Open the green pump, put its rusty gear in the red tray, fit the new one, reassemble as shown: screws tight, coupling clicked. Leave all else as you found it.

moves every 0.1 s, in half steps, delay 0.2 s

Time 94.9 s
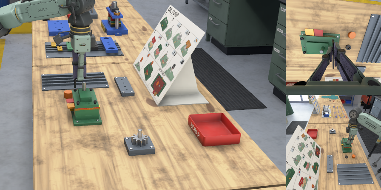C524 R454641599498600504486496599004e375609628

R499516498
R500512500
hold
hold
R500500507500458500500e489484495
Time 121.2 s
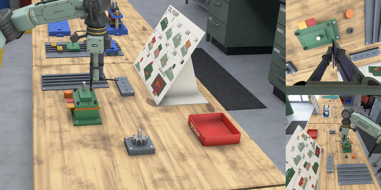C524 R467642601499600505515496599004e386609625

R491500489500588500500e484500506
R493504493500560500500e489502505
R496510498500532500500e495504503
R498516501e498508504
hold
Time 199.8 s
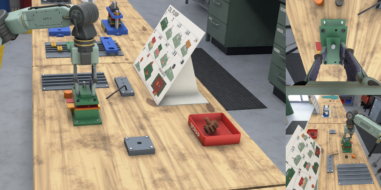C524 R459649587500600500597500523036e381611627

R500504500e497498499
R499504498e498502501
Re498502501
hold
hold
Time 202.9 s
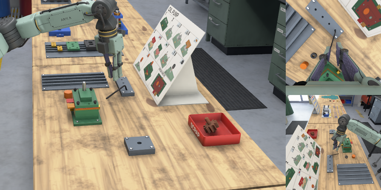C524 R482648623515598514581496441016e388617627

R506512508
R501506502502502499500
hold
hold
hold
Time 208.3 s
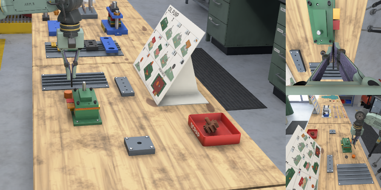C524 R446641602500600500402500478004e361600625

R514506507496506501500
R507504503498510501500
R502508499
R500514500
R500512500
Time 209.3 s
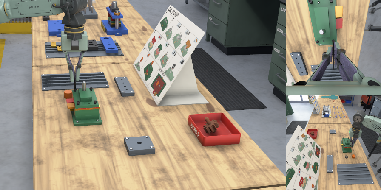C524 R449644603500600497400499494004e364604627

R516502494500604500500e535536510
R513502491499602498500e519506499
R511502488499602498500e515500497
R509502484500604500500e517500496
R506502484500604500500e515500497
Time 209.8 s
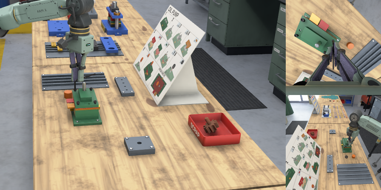C524 R453644602498600499432499573004e371610629

R503502483500602500500e508496497
R500500486498586501500e502490496
R499492498498510501500e490476492
R498484511500428500500e484472491
R495484518500392500500
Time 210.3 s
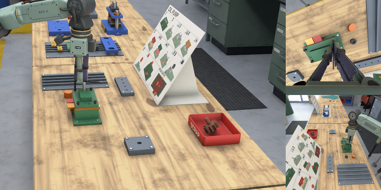C524 R454644598497600501509499600004e375609628

R494494516500386500500
R490500514500384500500
R486500512499382498500e472486497
R484500508499386498500e476506507
R483500507500384500500e476504504
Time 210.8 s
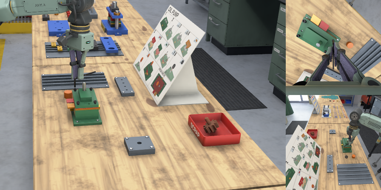C524 R452641602497600498419499559004e369601625

R482500502500382500500e477500501
R483500497500392500500e479502502
R489502498498428501500e486498500
R494504499498466501500e492496498
R499510498500488500500
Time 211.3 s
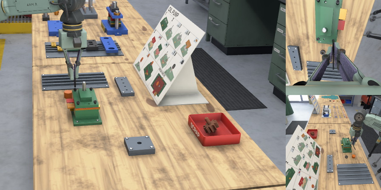C524 R447642603501600497410499457004e361601626

R500514500
R500512500500500500500
hold
hold
R507502503500542500500
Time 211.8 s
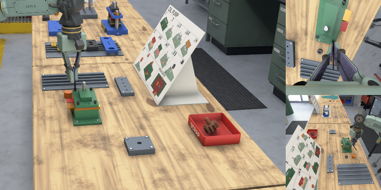C524 R447644603501600497412500452004e361601626

R514502503500584500500
R517502501500600500500e538538513
R516502499500602500500e537532509
R517502496500602500500e533526507
R514502493500600500500e523506499
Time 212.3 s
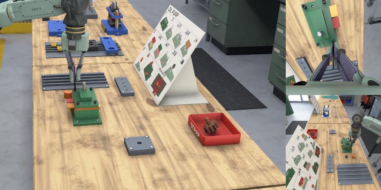C524 R450644604499600497400499509004e366607628

R512502489500600500500e521504498
R511502488499600498500e512496497
R510500486499600498500e515500497
R506500484500600500500e512498497
R503500483500600500500e509496496
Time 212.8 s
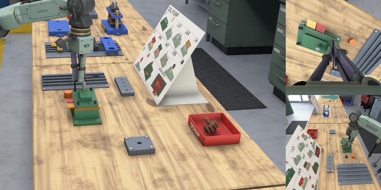C524 R453644601497600499449499586004e373609628

R500498486500584500500e508506502
R499490498498508501500e499494498
R498484511498428501500e486470490
R497488517500392500500e477468491
R493496519500382500500e474474493
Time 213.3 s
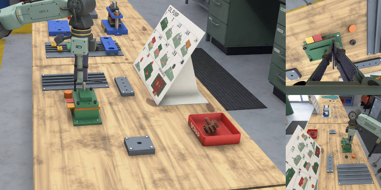C524 R454643599497600501495499600004e375609628

R489500517499384498500e467470491
R486500512499384498500e468482495
R483498507500384500500e473490499
R483500504500384500500e476500504
R482500502500384500500e475500502
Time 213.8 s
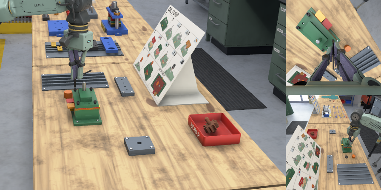C524 R451642603498600497408500540004e367601625

R483500499500390500500e477500501
R489500498500426500500e489508505
R496504498500464500500e500514507
R500512500
R500516500
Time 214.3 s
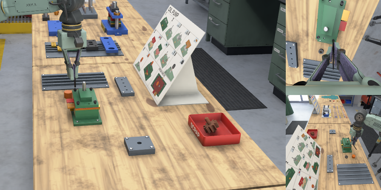C524 R447642603501600497411500454004e361602626

R499510498
R500506500500500500500
hold
hold
R507500503500542500500
R514500503500584500500
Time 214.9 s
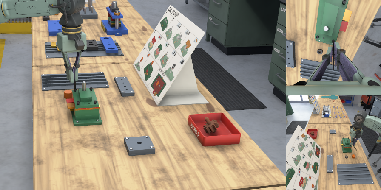C524 R447644603501600497412499453004e361604627

R517500501501598502500e541538511
R516500499500600500500e534522504
R517500496500600500500e521502498
R514500493499598498500e519498497
R512500489499600498500e516492494
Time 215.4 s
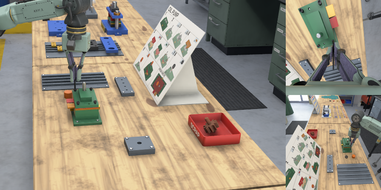C524 R450644603498600498402498519004e369610629

R511500488500600500500e518502498
R508500487500600500500e514494496
R506500484498600501500e511498498
R503500483499600498500e506500498
R500498486500586500500e501494497
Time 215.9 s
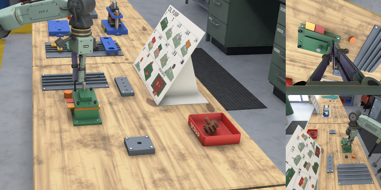C524 R454644601497600500458498591004e374609628

R499492498498510501500e494478492
R499484513498428501500e486470490
R495486518500388500500e480472492
R492496517500382500500e472470490
R491500516499382498500e471476493
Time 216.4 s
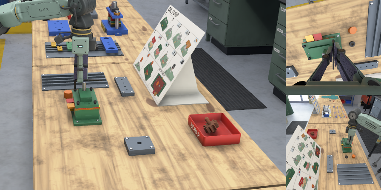C524 R454642600496600500474499597004e372604626

R487498513500382500500e473488499
R484500508500384500500e476502504
R482502505500380500500e474504505
R481500501500384500500e476504504
R483498497500392500500e477498501
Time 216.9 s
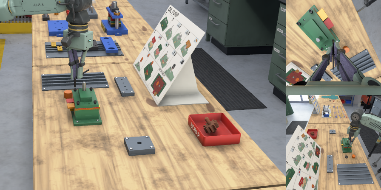C524 R451642603498600497404499530004e366601625

R489502498500426500500e484498498
R494504499500466500500
R498510501
R500514500500498500500
R500512500
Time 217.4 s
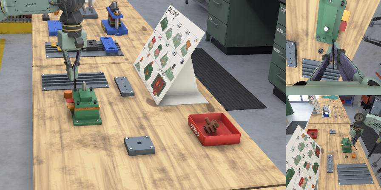C524 R447642603501600497412499453004e361601626

hold
R500502500
hold
R502502499500506500500
R507500503500542500500
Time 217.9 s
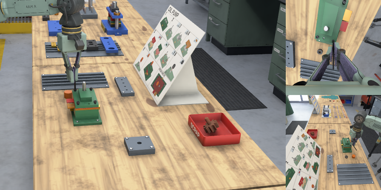C524 R447644603501600497412499453004e361602626

R512500504500580500500
R516500502500596500500e537532512
R516500499500598500500
R516500494500598500500e532522505
R514500493500600500500e523504499
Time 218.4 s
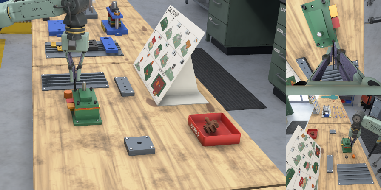C524 R450644604499600497400499510004e366607628

R513500491499600498500e521506498
R511500488499600498500e514496496
R508500487500598500500e515500497
R506500484500600500500e512496497
R503500483498600501500e508496497
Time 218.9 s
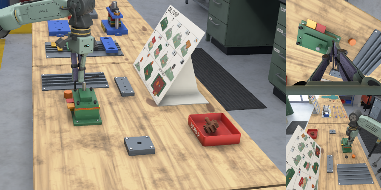C524 R454644601497600500458499591004e374610628

R500498486497584499500e507506500
R499490498499508498500e499496498
R498484511500428500500e484470491
R495486518500390500500e479466490
R494496516500386500500
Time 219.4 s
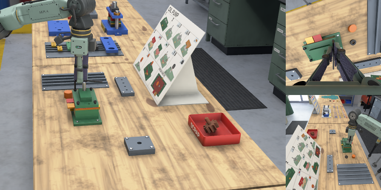C524 R454642600497600500483499599004e374607627

R491500516500382500500
R487500513499380498500e468480495
R482500509499382498500e467488498
R482500505500382500500e473500503
R481500501500382500500e474496501
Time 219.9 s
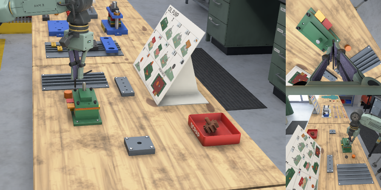C524 R451642603499600497405500530004e366601625

R483500499500390500500e473488496
R489500498500428500500e484494498
R496504498498468501500e498508504
R500512500e504520509
R500516500500498500500e505524511
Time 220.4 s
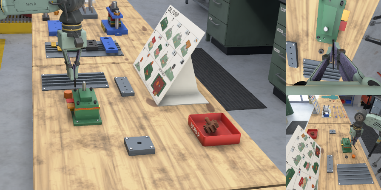C524 R447642603501600497412499453004e361601625

Re503516508
R500504500
hold
hold
R507500503500542500500
R514500503500584500500
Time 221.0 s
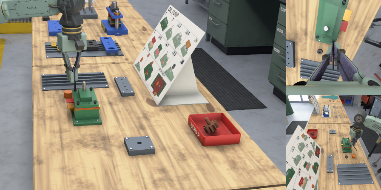C524 R447644603501600497412499453004e362604627

R517500501500598500500e538534511
R516500499500598500500e531520503
R517500496500602500500e522502497
R514500493499598498500e519498497
R513500491499600498500e514492496
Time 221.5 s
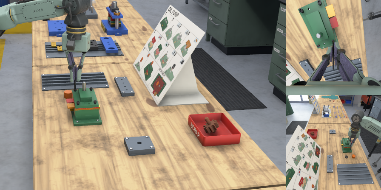C524 R451644603498600497404498528004e370610629

R511500488499598498500e518502498
R508500487500600500500e514496496
R506500484500600500500e512498497
R503500483499600498500e505494497
R500498486499584498500e501492497
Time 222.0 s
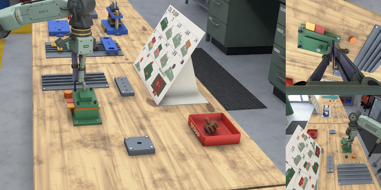C524 R454644601497600500458499591004e374610628

R499492498500508500500e493480493
R499484513498428501500e489472491
R495486518498390501500e482472491
R492496517500382500500e474470491
R490500514500384500500e472478494
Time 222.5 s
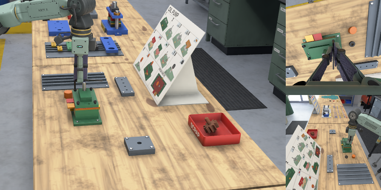C524 R454642600497600500484499599004e373605627

R487498513500382500500e473488499
R485500510500384500500e475500502
R482500505500384500500e472498502
R481500501500382500500e473502503
R483500497500392500500e478502503
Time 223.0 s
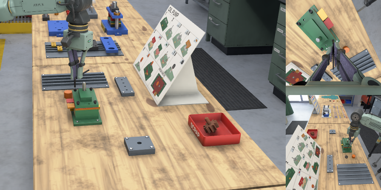C524 R451642603498600497405499530004e366601625

R489502498500426500500e486500500
R494504499500464500500e493500500
R499510498
R500516500
hold
